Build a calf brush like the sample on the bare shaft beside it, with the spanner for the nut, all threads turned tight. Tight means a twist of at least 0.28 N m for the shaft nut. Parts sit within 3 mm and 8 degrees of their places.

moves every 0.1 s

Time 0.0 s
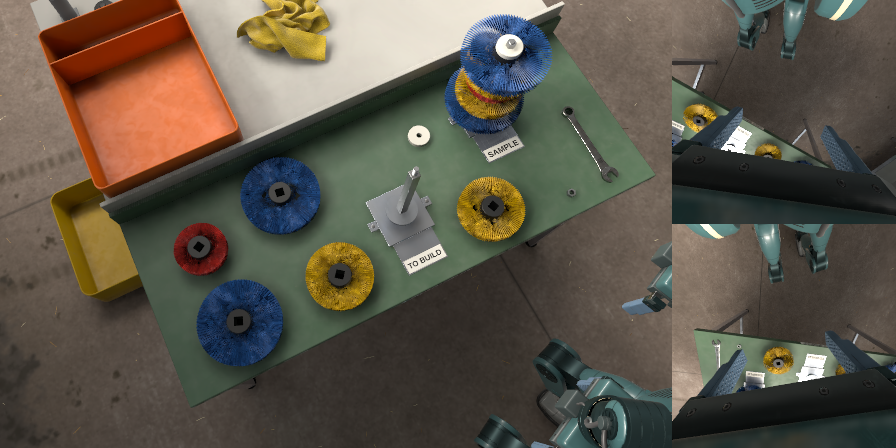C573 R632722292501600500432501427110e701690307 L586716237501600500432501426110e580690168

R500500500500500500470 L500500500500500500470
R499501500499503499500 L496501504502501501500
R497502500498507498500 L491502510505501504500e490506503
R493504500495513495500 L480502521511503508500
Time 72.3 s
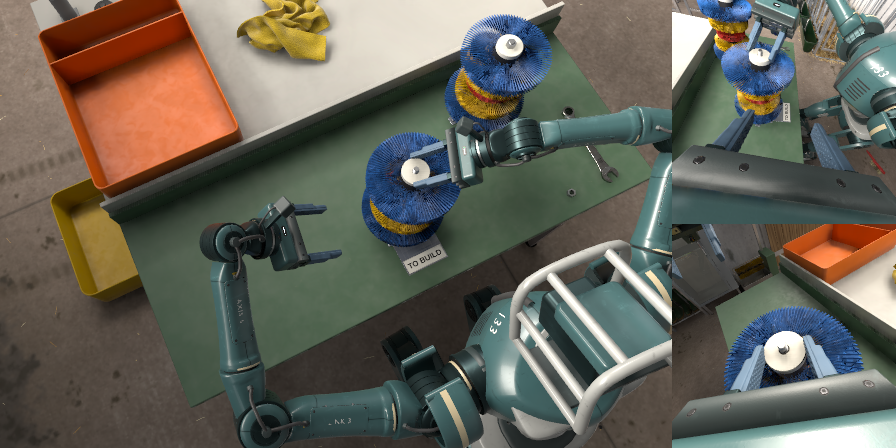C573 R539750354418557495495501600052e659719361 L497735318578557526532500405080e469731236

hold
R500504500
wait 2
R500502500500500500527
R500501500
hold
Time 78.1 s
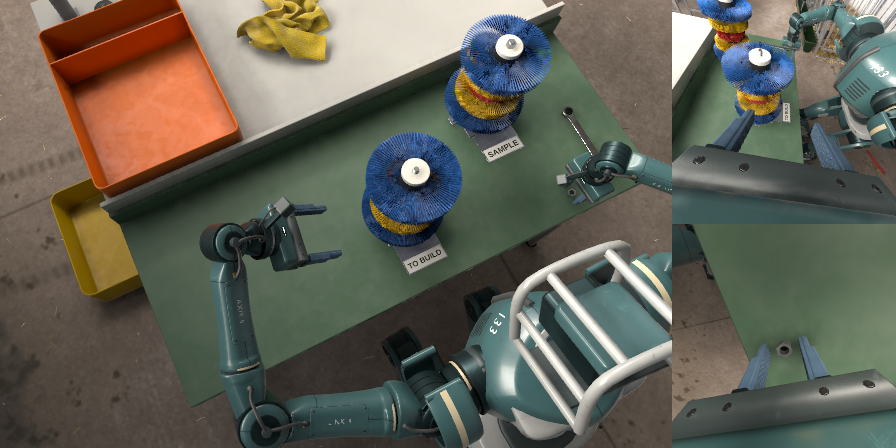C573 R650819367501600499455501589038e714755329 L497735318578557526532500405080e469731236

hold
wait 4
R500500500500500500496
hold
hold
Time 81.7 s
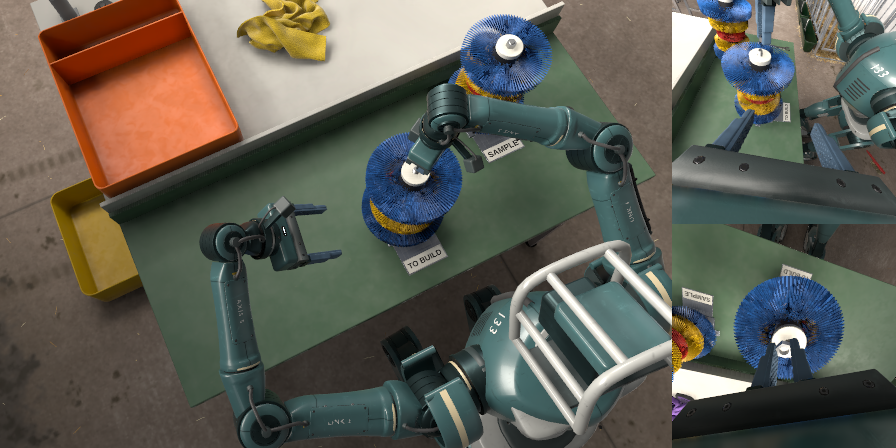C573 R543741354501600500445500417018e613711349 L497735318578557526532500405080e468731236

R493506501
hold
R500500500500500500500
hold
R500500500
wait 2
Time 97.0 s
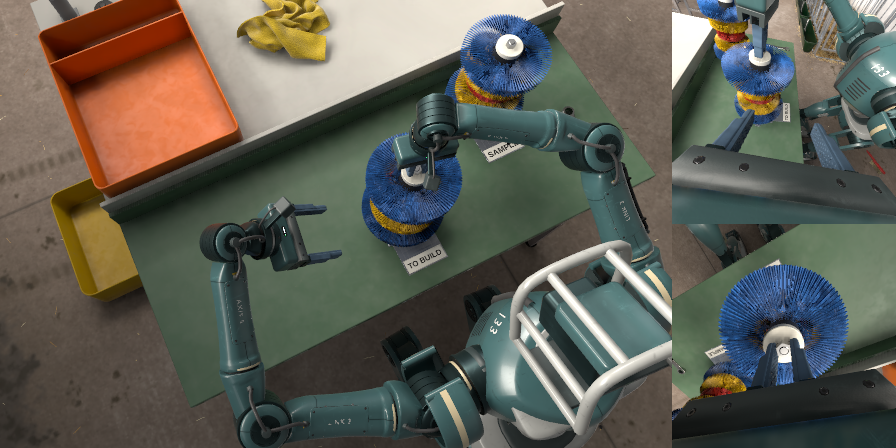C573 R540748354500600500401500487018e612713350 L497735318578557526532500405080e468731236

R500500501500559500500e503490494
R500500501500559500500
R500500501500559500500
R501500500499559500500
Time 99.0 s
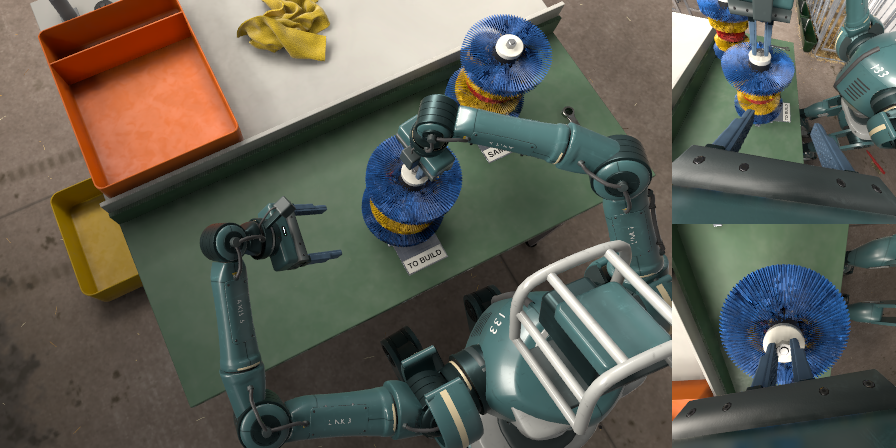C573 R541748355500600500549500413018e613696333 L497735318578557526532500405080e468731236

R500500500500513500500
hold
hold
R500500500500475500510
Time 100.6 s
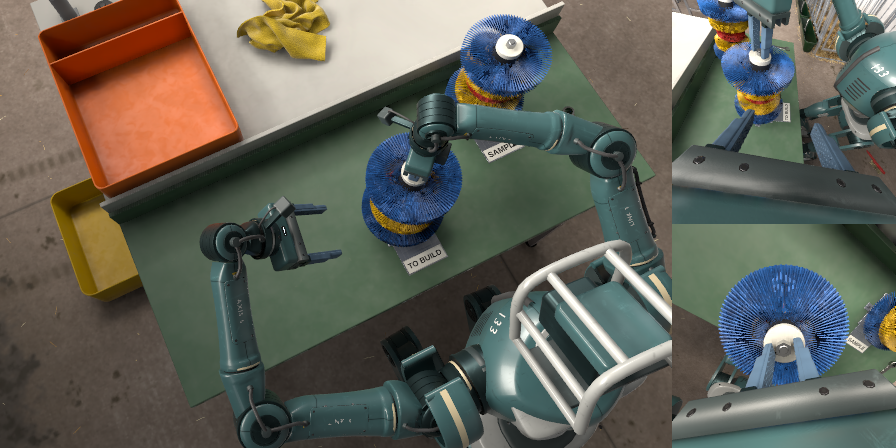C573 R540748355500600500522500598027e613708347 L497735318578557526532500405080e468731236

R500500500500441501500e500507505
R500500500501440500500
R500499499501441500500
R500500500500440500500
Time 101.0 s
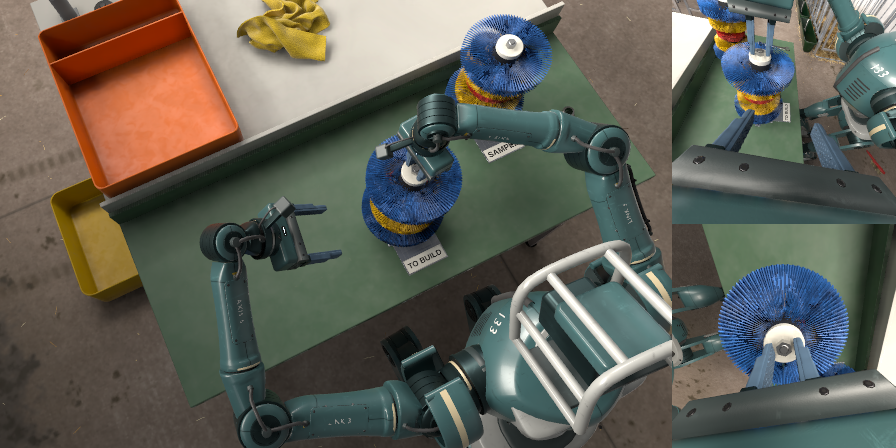C573 R540748354500600500439500580027e613711349 L497735318578557526532500405080e468731236

R500500501500441500500
R500500500501441500500
R500500499501441500500
R500500500500441500500e500501501
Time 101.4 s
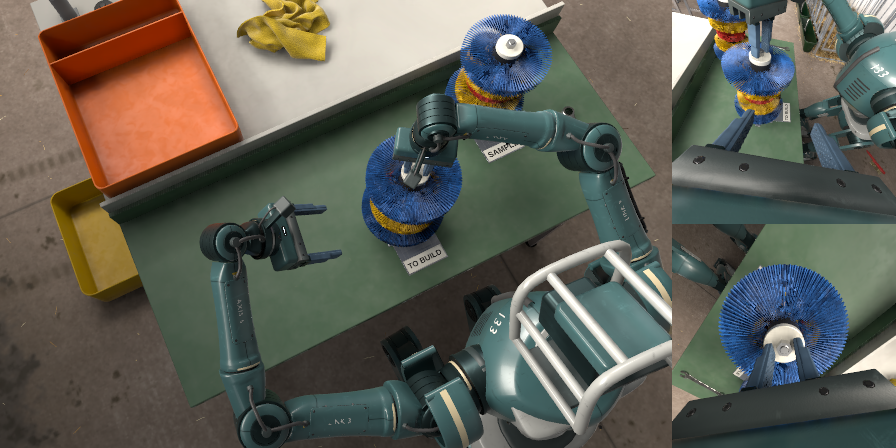C573 R540748354500600500400500505027e612715351 L497735318578557526532500405080e468731236

R500500500500441500500e501497499
R500500500500442500500
R500500500500445500500
R500500500500465500500
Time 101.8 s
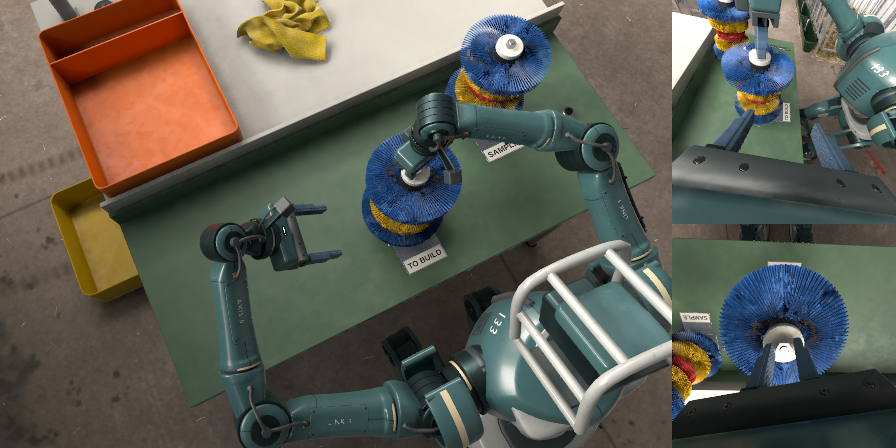C573 R540748354500600500431500428027e611716352 L497735318578557526532500405080e468731236

R500500500500487501500
hold
hold
R500500500500501500488
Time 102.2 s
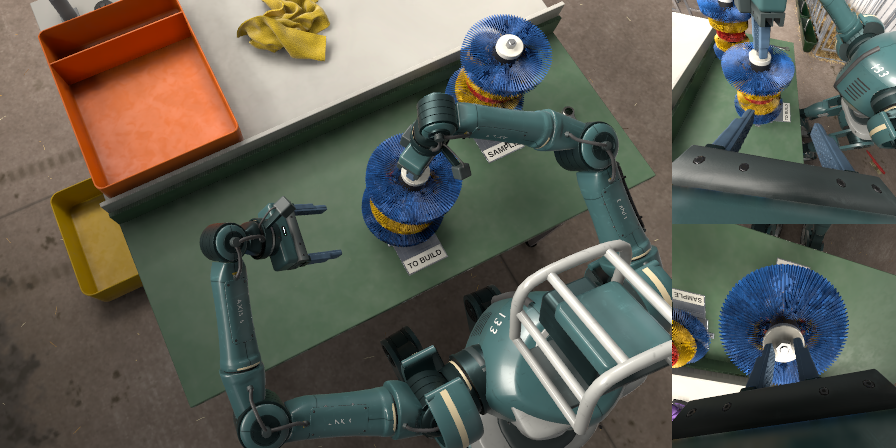C573 R540748355500600499440499420027e612717352 L497735318578557526532500405080e468731236

hold
hold
hold
R500500500500504500500
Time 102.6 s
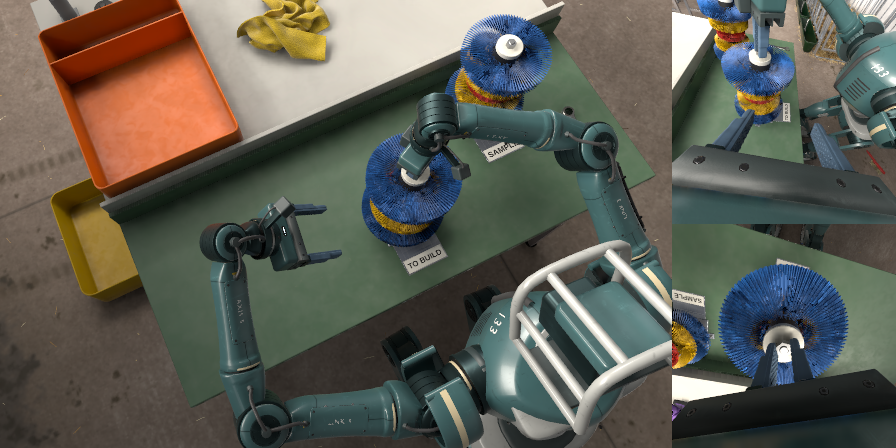C573 R540748354500600500439499421018e612717352 L497735318578557526532500405080e468731236

R500500500500524499495
R500500500500546499500e502491495
R500500500500557500500
R500500500500558500500
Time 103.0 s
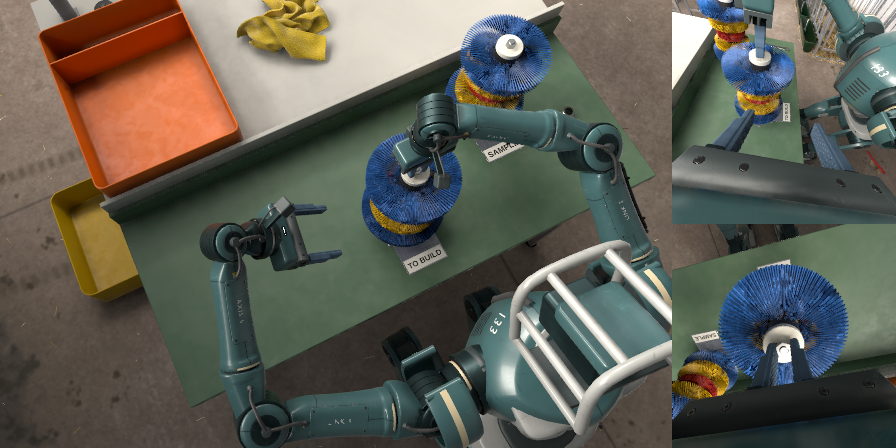C573 R540748354500600500406500465018e612714351 L497735318578557526532500405080e468731236

R500500500499559500500
R500500500499559500500
R500500500499560500500
R500500500500560500500e503489493
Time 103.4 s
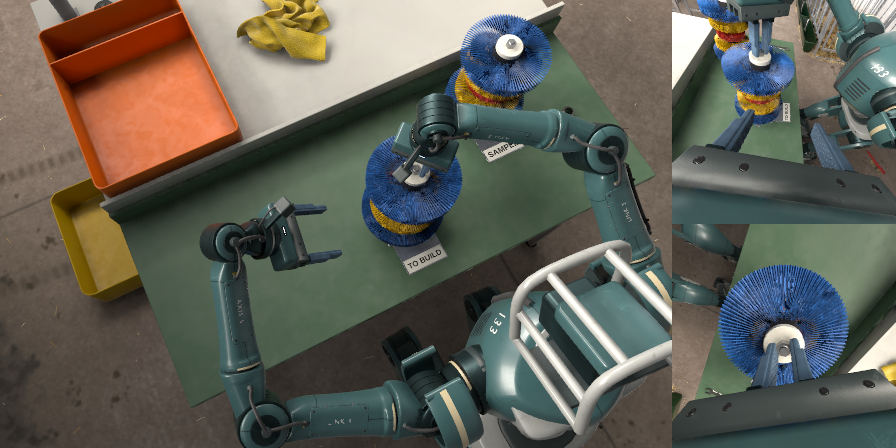C573 R540748354500600500413500549018e613711349 L497735318578557526532500405080e468731236

R500500500500559500500
R501500500499559499500
R501500500499560499500
R501500500500559499500
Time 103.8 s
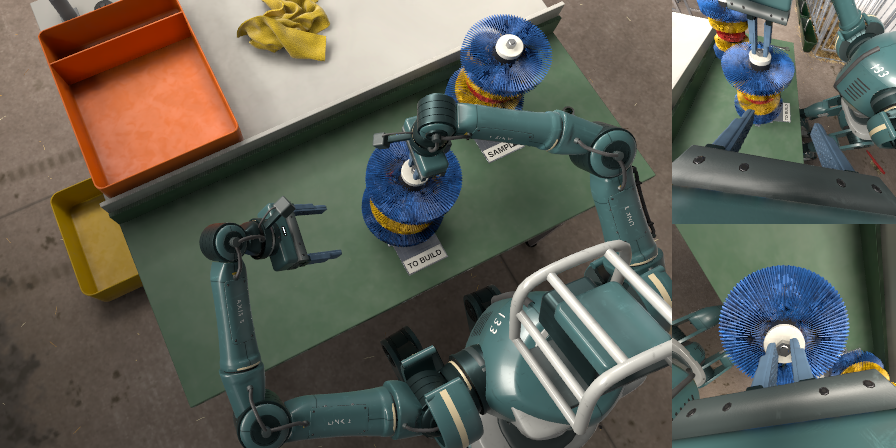C573 R540748354500600500482500598018e614707346 L497735318578557526532500405080e468731236

R500500500500558499500e501489490
R500500500499559500500
R500500500499559500500
R500500500499559499500
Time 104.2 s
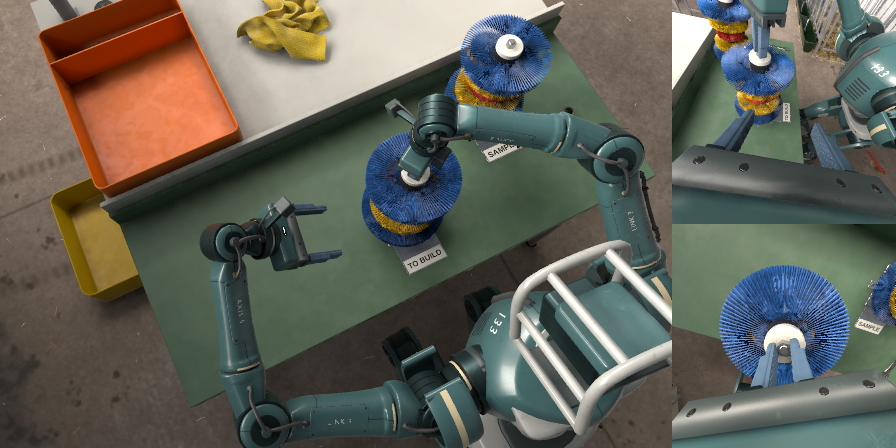C573 R540748355500600500564500577018e614703342 L497735318578557526532500405080e468731236

R500500500499559499500e499490487
R500500500499560500500
R500500500500559500500
R500500500500558500500
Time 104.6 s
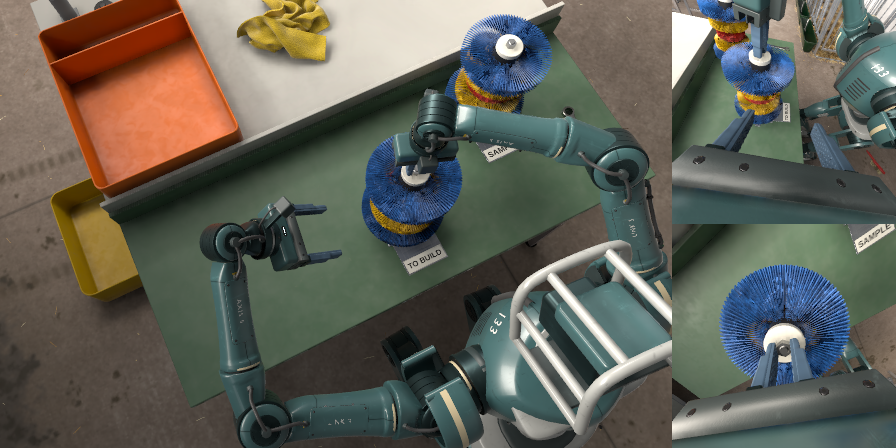C573 R540748355500600500600500501018e613699337 L497735318578557526532500405080e468731236

R500500500499559500500
R500500500499560500500
R500500500499559500500e498496491
R500500500500554500500
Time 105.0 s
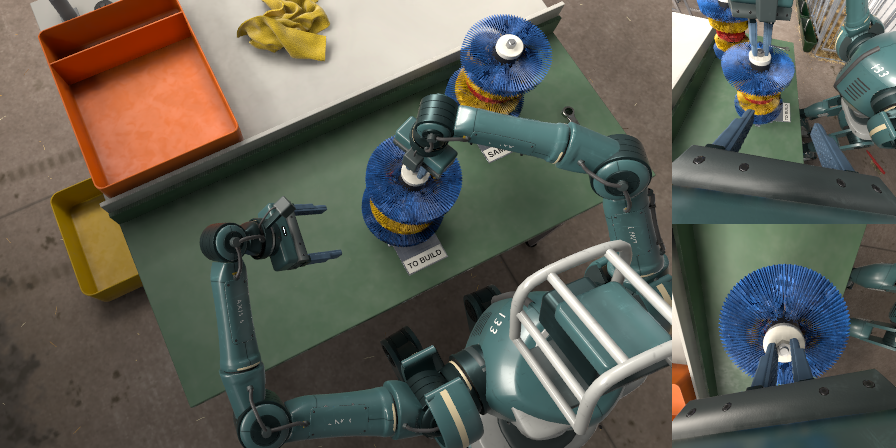C573 R540748355500600500565500424018e612696333 L497735318578557526532500405080e468731236

R500500500500535500500
R500500500500513500500
hold
hold
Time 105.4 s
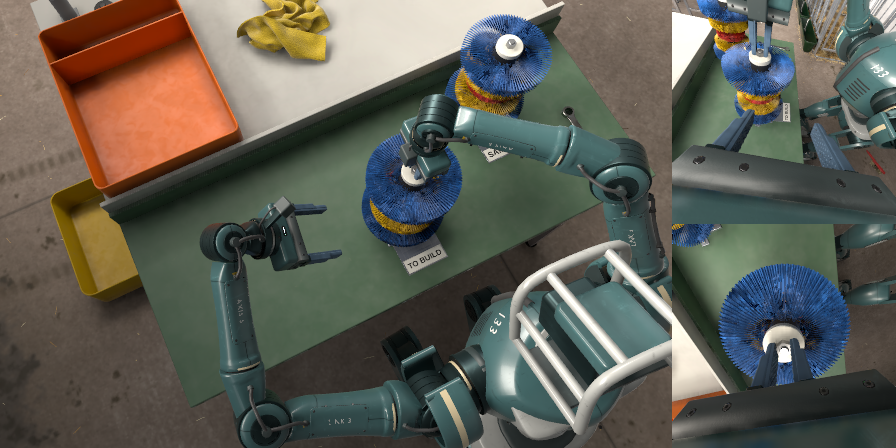C573 R541748355500600500538500408018e612695331 L497735318578557526532500405080e469731236

R500500500500477500510
R500500500500453500509
R500500500500443500500
R500500500501444500500
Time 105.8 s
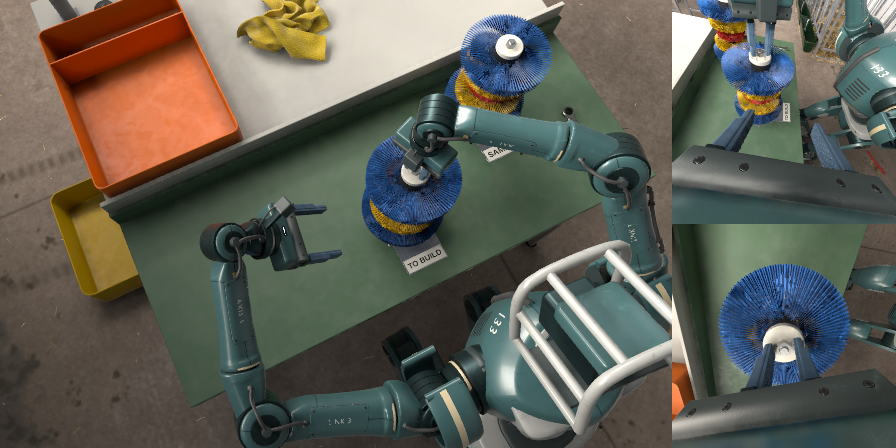C573 R540748354500600500580500440027e613698335 L497735318578557526532500405080e468731236

R500500500501443500500
R500500500501442500500
R500500500500443500500e501507509
R500500500500443500500
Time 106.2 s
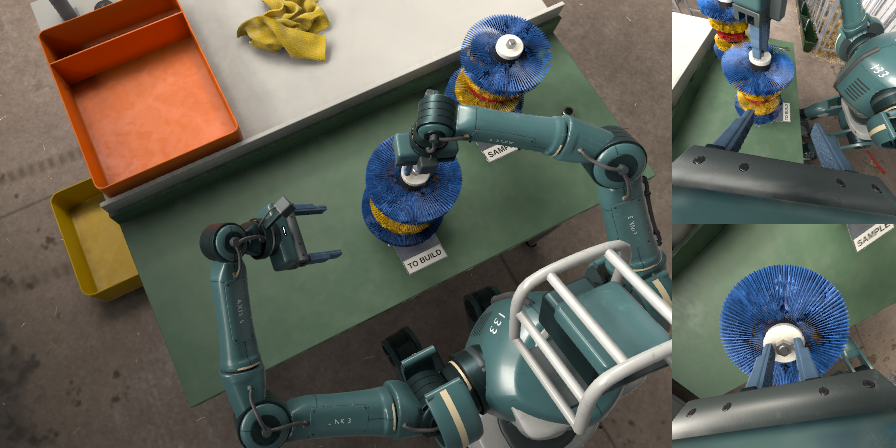C573 R540748355500600500598500520027e614701340 L497735318578557526532500405080e468731236

R500500500501444500500
R500500500501443500500
R500500500500443500500
R500500500500443500500
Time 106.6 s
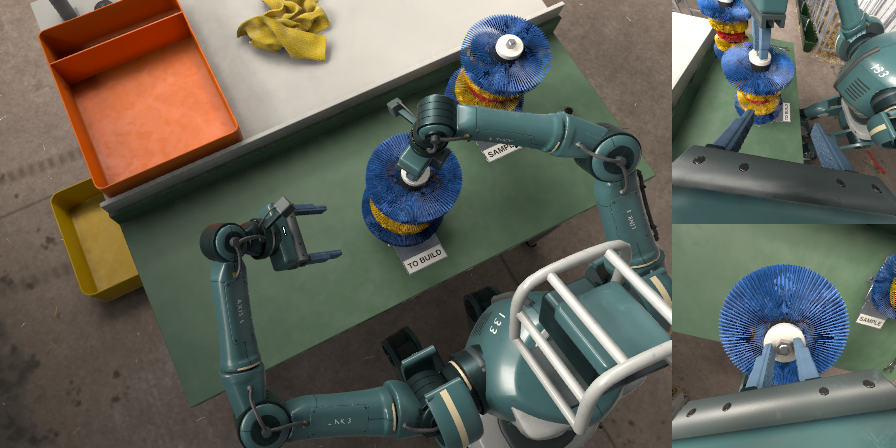C573 R540748354500600500551500586027e614705344 L497735318578557526532500405080e468731236

R500500500500443500500e500507506
R500500500500443501500
R500500500500444501500
R500500500501443500500
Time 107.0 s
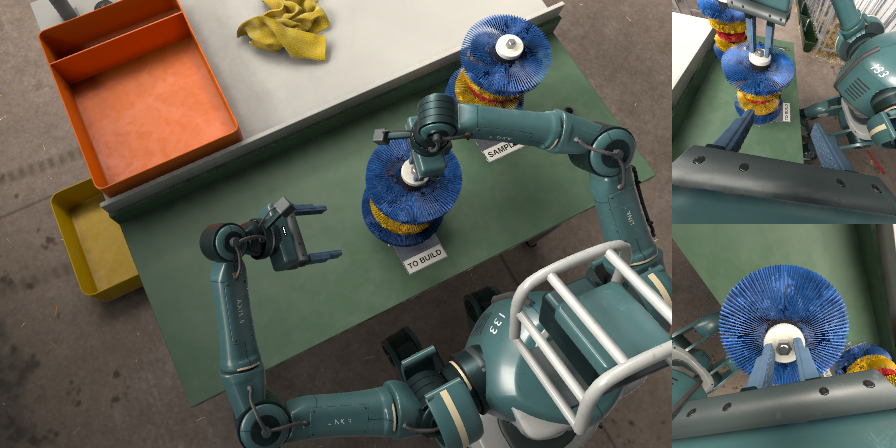C573 R540748355500600500471500596027e614709348 L497735318578557526532500405080e468731236

R500500500501443500500
R500500500500443500500
R500500500500444500500
R500500500500446500500e498505502
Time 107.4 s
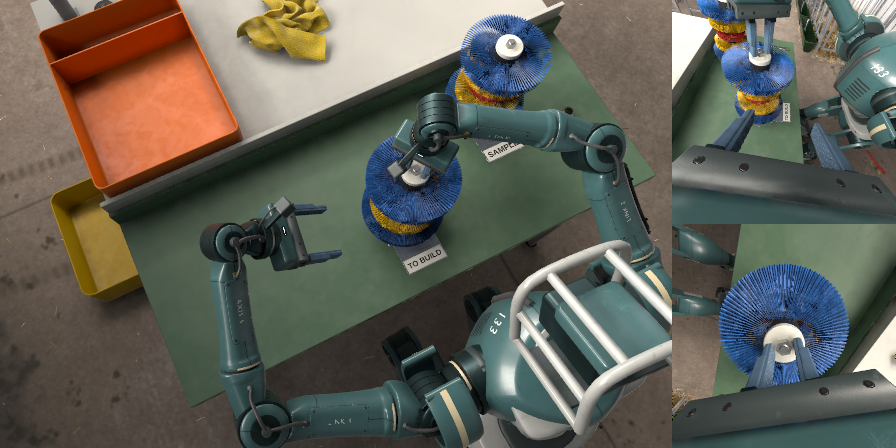C573 R540748355500600500409500542027e613713350 L497735318578557526532500405080e468731236

R500500500500466500500
R500500500500487500500
hold
hold
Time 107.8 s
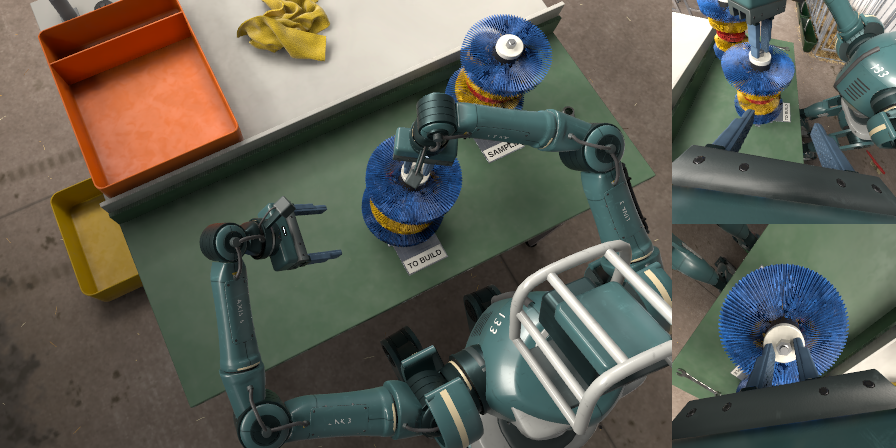C573 R540748355500600499401500513027e612714350 L497735318578557526532500405080e468731236

R500500500500500500488
hold
hold
hold
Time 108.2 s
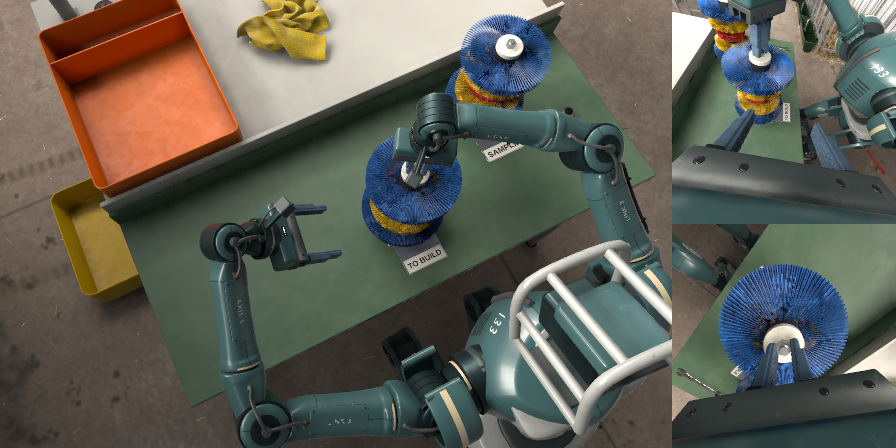C573 R540748355500600499401500512018e612714350 L497735318578557526532500405080e468731236

R500500500500504500500
R500500500500522500495
R500500500500542500500
R500500500500551500500
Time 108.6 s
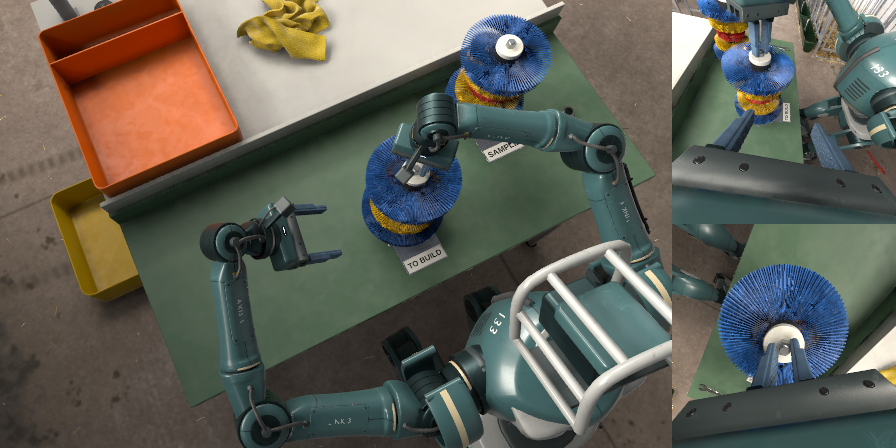C573 R540748355500600500409500542018e613713350 L497735318578557526532500405080e468731236

R500500500500553500500
R500500500500553500500
R500500500499554499500e502490493
R500500500499553500500
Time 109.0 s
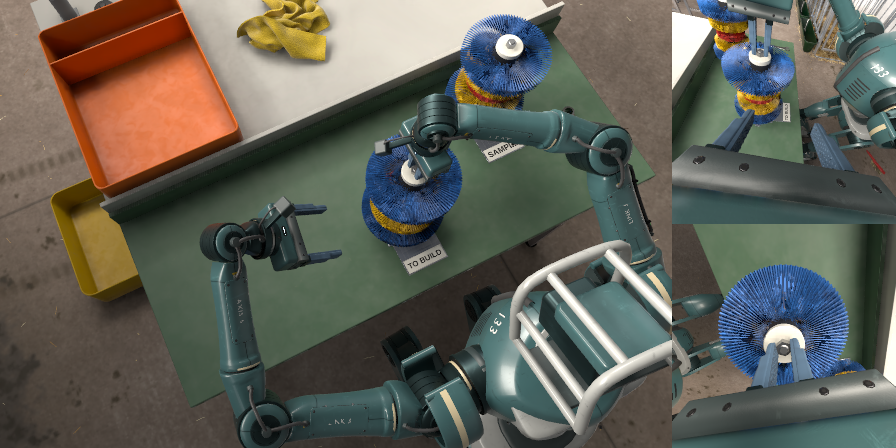C573 R540748355500600500466500594018e613709348 L497735318578557526532500405080e468731236

R500500500500553500500
R500500500500554499500
R500500500499553499500
R500500500499553500500
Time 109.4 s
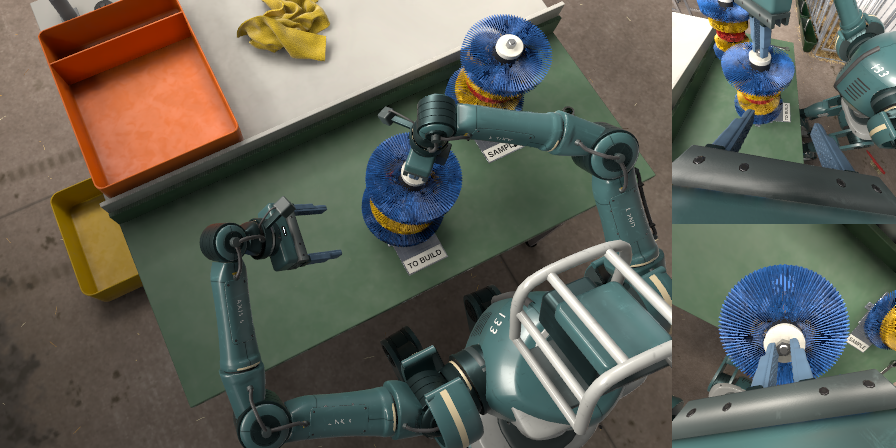C573 R540748354500600500542500591018e614706345 L497735318578557526532500405080e468731236

R500500500500552500500
R500500500500545500500e500490490
R500500500500538500500
R500500500500535500500
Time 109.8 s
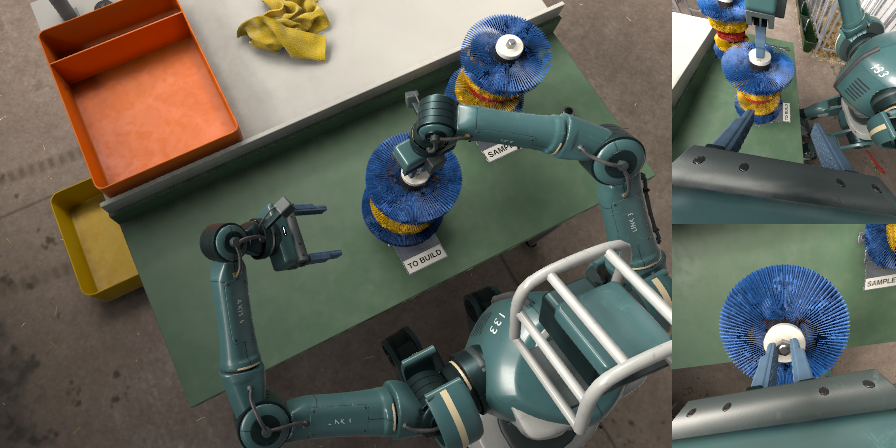C573 R540748354500600500590500544018e614702342 L497735318578557526532500405080e468731236

R500500500499534500500
R500500500499533500500
R500500500500533500500
R500500500500534499500
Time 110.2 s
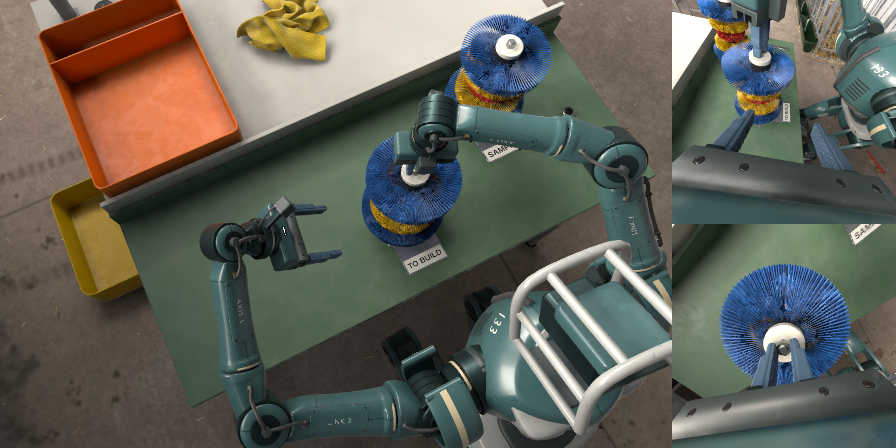C573 R540748354500600500600500497018e614700339 L497735318578557526532500405080e468731236

R500500500500533499500
R500500500500494500500
hold
hold
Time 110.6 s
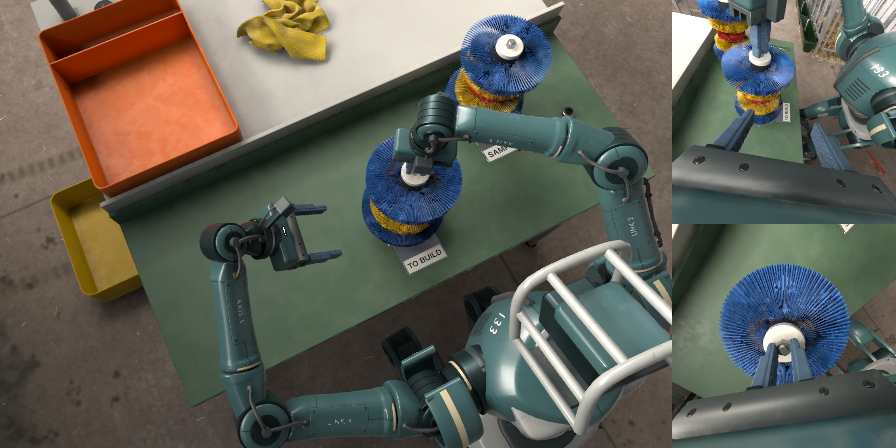C573 R540748354500600500599500489018e613700339 L497735318578557526532500405080e468731236

hold
hold
R500500500500500500516
hold
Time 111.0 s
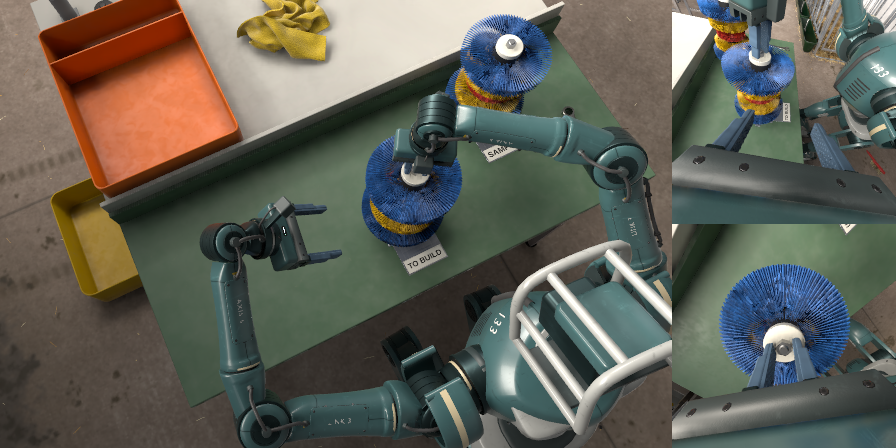C573 R540748354500600500599500489029e613700339 L497735318578557526532500405080e468731236

hold
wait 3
R500499500
R501493501500498500500
R504486502500495500500
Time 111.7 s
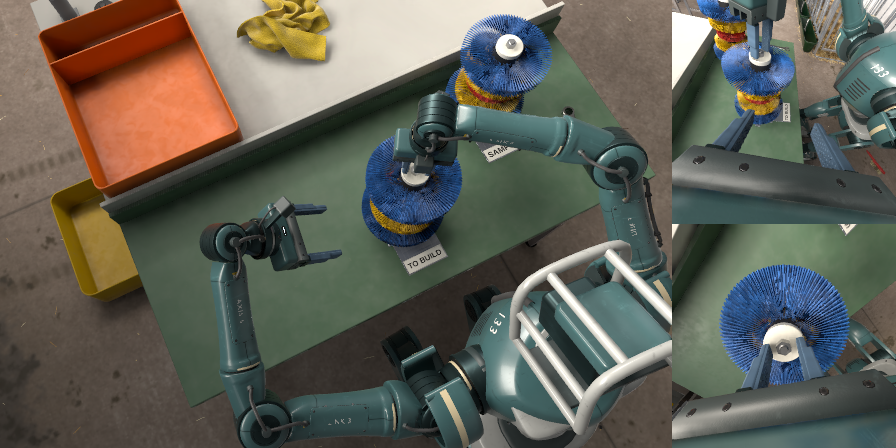C573 R541747355500600500599500490034e613700339 L497735318578557526532500405080e468731236

R515482506501486501500
R525483511502477501500
R533491514503471500500
R535501514503468500500
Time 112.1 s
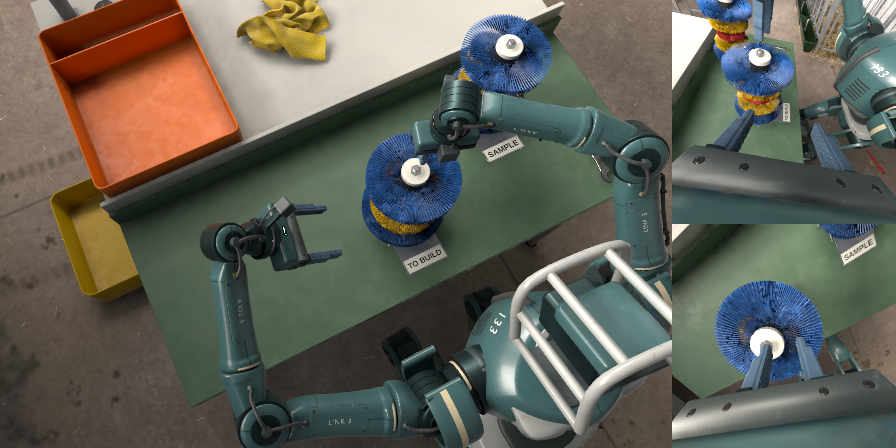C573 R550741358499600502598500520034e623698342 L497735318578557526532500405080e468731236

R536508514502467501500e541501516
R537511515502467501500
R537514514502467501500
R536516513502468501500
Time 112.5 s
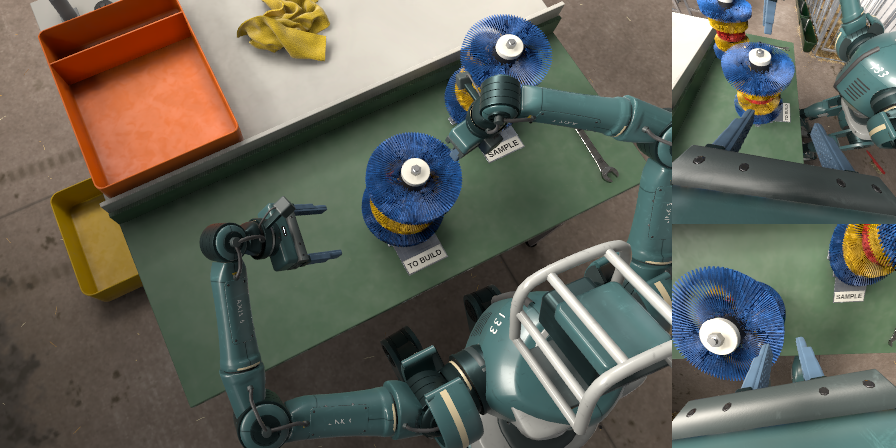C573 R566745364496600504577500564034e641700349 L497735318578557526532500405080e468731236

R537518514502468502500
R539519514502467502500
R539521513501467502500
R540522513501467502500e543525507
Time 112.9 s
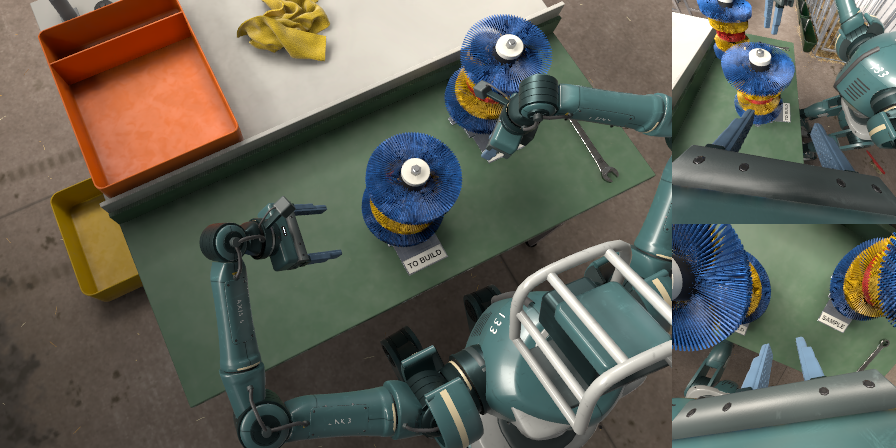C573 R582754369491599503538500592034e661710355 L497735318578557526532500405080e468731236

R540523513501468502500
R540523512500468502500
R541524512500467501500
R542525512500467502500
